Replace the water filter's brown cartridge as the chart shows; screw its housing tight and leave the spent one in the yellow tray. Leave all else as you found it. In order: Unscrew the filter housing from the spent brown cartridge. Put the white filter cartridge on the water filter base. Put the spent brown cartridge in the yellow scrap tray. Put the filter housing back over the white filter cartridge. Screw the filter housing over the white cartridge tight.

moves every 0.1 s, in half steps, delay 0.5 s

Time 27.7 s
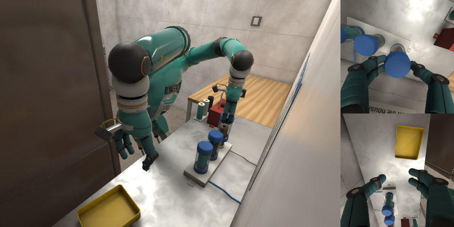C531 R485578324500600500422500563049t500467646i512532646m488533646e508520395 L567588399500600500535500594046t500534645i512470646m488469646e569533474

L482484513500518500500
L477496519500524500500
L470502524500528500500
L465504525500532500500
L465506525501534501500
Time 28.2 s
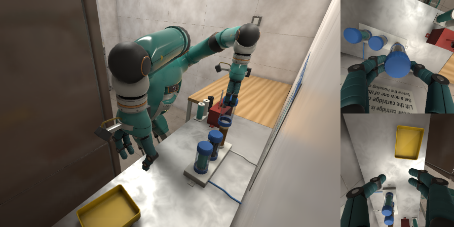C531 R485578324500600500422500563049t500467646i512532646m488533646e508520395 L566571400500600500540500592046t500534645i512470646m488469646e563528473

L470512524501532501500
L471518522500528500500
L471528522500528500500
L470540524500530500500
L470564524500532500500e520504511
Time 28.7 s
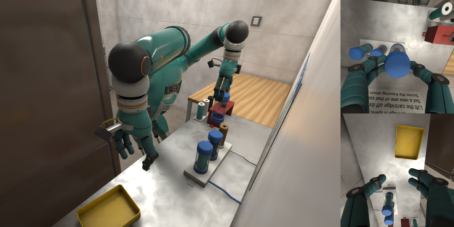C531 R485578324500600500422500563049t500467646i512533646m488533646e508520395 L558571406500600500563500577046t500534645i512470646m488469646e568523480

L468584525501532501500e523514505
L468592525501530501500
L472592521500526500500
L481582515500520500500
L489568509500514500500
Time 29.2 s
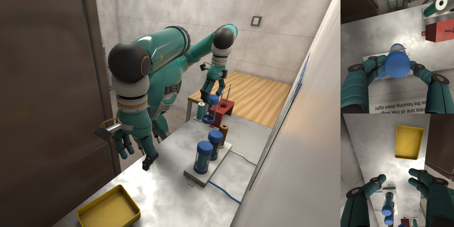C531 R485578324500600500422500563049t500467646i512532646m488533646e508520395 L549581412500600500582500557046t500534645i512470646m488469646e573522484

L493552504
L496540502500502500500
L499528501
L500520500t500473492i500523493m500522494
Lt500491499i500508499m500508499
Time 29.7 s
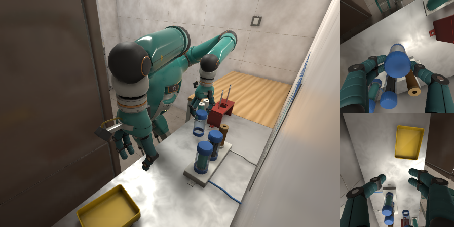C531 R485578324500600500422500563049t500467646i512533646m488533646e508520395 L543604418500600500593500538046t500534645i512470646m488469646e578529482

L500500500t500501500i500499500m500499500
Lt500502500i500498500m500498500
Lt500502500i500497500m500497500
Lt500503500i500496500m500496500
Lt500507500i500490500m500492500
